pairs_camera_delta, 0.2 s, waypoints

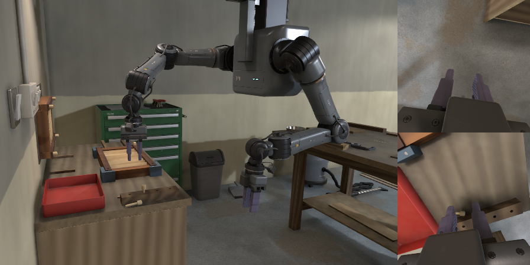R -247 94 1155, -2 98 20, 98 -3 22, 28. L 183 263 1069, -10 99 12, -39 -15 91, 35. Base. Camera 458, 2 -98 -20

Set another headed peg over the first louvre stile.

R: position x=+0 y=+0 z=+0 rotation rx=-0.1 ry=+0.0 rz=+0.1 | L: position x=+0 y=+0 z=+0 | base forward=+0 left=-1 turn_left=+2.2
